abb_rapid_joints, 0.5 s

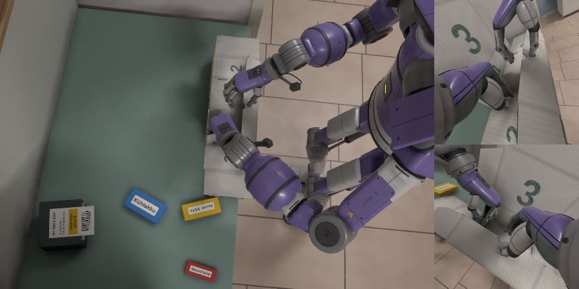R joints 9 16 -30 118 2 -60 31, 386 -31 54, 12 23 -97, 97 16 16, 39, tips 16 20 124, 21 74 125, 4 74 126, -12 75 122. L joints 42 37 -56 93 63 -44 -24, 428 58 18, 2 -10 -99, -49 87 -10, 0, tips 15 -33 123, 21 -46 124, 4 -47 125, -13 -48 122. Torso joints 519. Base. Camera 482 585 1354, -3 -35 -94, -100 -8 6
T_ROB_R: MoveAbsJ [9.1,16.4,-30.0,117.7,2.3,-60.1,30.7], vmax, fine, tool0;
T_ROB_R: g_MoveTo 38.7;
T_ROB_R: Set_thumb [16.4,19.9,124.5];
T_ROB_R: Set_index [21.1,73.5,125.3];
T_ROB_R: Set_middle [4.2,73.6,125.6];
T_ROB_R: Set_ring [-12.3,74.9,121.7];
T_ROB_L: MoveAbsJ [42.2,36.5,-55.6,92.8,63.2,-44.1,-24.4], vmax, fine, tool0;
T_ROB_L: g_MoveTo 0.0;
T_ROB_L: Set_thumb [14.8,-32.9,123.0];
T_ROB_L: Set_index [20.5,-46.2,124.2];
T_ROB_L: Set_middle [4.3,-47.0,125.4];
T_ROB_L: Set_ring [-13.0,-48.4,122.1];
Set_torso [519.4];
Set_base [0.0,0.0,0.0];

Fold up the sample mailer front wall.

T_ROB_R: MoveAbsJ [7.1,23.9,-31.3,123.6,7.5,-56.6,25.5], vmax, fine, tool0;
T_ROB_R: g_MoveTo 41.3;
T_ROB_R: Set_thumb [14.7,19.3,123.4];
T_ROB_R: Set_index [21.1,80.6,125.3];
T_ROB_R: Set_middle [4.2,80.6,125.6];
T_ROB_R: Set_ring [-12.3,80.9,121.7];
T_ROB_L: MoveAbsJ [42.4,35.5,-55.8,88.7,68.4,-44.4,-28.1], vmax, fine, tool0;
T_ROB_L: Set_thumb [15.4,-38.2,122.3];
T_ROB_L: Set_index [20.1,-42.6,122.9];
T_ROB_L: Set_middle [4.6,-43.7,124.0];
T_ROB_L: Set_ring [-12.1,-45.6,120.6];
Set_torso [518.4];
Set_base [0.2,-0.1,0.0];
